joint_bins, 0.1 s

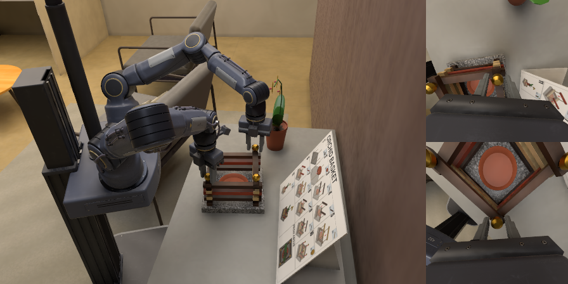R joints 47 38 62 129 -66 60 23, 339 -202 148, 0 0 -100, 60 -80 0, 34. L joints -12 72 40 64 -57 76 121, 531 -86 149, 0 0 -100, 88 -47 -1, 34. Torso joints 572. Base. Camera 255 -1082 937, 10 80 -59, 98 -17 -6

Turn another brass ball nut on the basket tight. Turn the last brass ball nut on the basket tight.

132 133 134 128 124 134 94 80 127 127 124 128 131 126 167 80 128 128 128 128
